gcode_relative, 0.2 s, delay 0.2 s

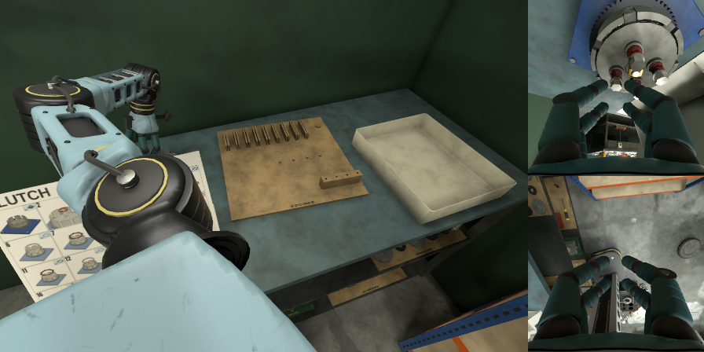R 434 -258 274, 0 0 -100, -30 -96 0, 15, tips 19 -16 131, 19 15 131, -19 16 131, -19 -16 131. L 64 722 122, -37 -13 -92, 32 -95 1, 21, tips 18 18 131, 19 -19 131, -19 -19 131, -19 18 131. Base. Head 58 49. Camera 93 69 640, 34 56 -75, 85 -52 0

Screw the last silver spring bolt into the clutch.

T2 G91 G1 X5.8 Y-2.5 Z0.9 A-0.1 B0.0 C22.8 S20.8
